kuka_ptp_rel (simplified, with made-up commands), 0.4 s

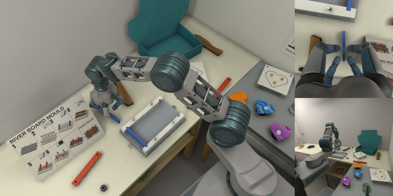R joints 8 -36 47 73 0 60 -31, 650 201 72, 0 0 -100, 52 86 0, 36, tips 0 -27 157, 27 0 158, 0 27 157, -27 0 157. Torso joints 523. Base. Camera 67 436 1049, 44 -34 -83, -62 -78 -1

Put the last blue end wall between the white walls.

PTP_REL {A1 -0.05, A2 0.07, A3 0.65, A4 -0.08, A5 -0.01, A6 -0.56, A7 -0.02}
GRIP(35.4)
